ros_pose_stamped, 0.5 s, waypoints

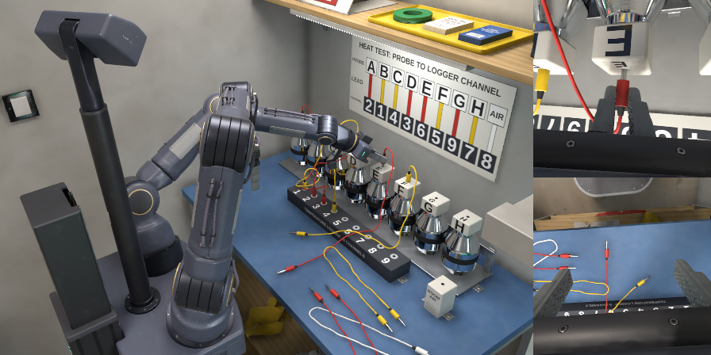R 307 32 346, 0 0 -100, 0 100 0, 110. L 783 3 241, 77 -27 -57, 33 94 0, 12. Base. Camera -215 -931 1030, 44 72 -54, 83 -55 -5
right_pose: {position: {x: 0.3067, y: 0.0321, z: 0.3460}, orientation: {x: 0.000, y: -1.000, z: 0.000, w: 0.001}}
right_gripper: {position: 0.1100}
left_pose: {position: {x: 0.7834, y: 0.0026, z: 0.2410}, orientation: {x: 0.148, y: 0.874, z: -0.078, w: 0.457}}
left_gripper: {position: 0.0125}
base: {forward: 0.0000, left: 0.0000, turn_left: 0.000}

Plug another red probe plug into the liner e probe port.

right_pose: {position: {x: 0.3069, y: 0.0320, z: 0.3461}, orientation: {x: 0.000, y: -1.000, z: 0.001, w: 0.002}}
left_pose: {position: {x: 0.7825, y: 0.0030, z: 0.2249}, orientation: {x: 0.149, y: 0.876, z: -0.077, w: 0.453}}
left_gripper: {position: 0.0000}
